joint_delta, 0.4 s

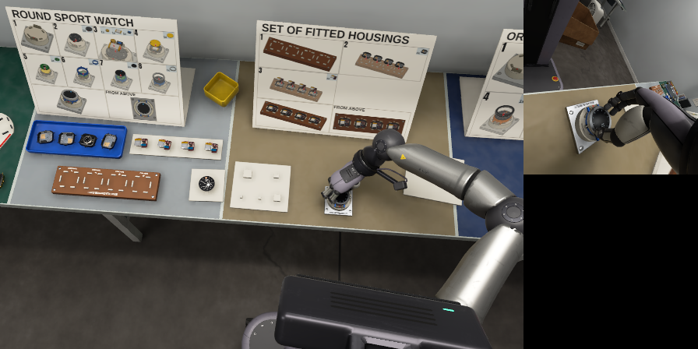R joints 104 46 57 95 140 59 92, 442 -86 50, 0 1 -100, -39 92 1, 32, tips 11 17 104, 20 61 105, 4 63 104, -8 37 46. Torso joints 745. Base. Camera 65 110 1165, 36 0 -93, -3 -100 -1

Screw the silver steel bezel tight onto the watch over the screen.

R501498500498501503500485t503511498i499499500m501497499r500499503 B500500500
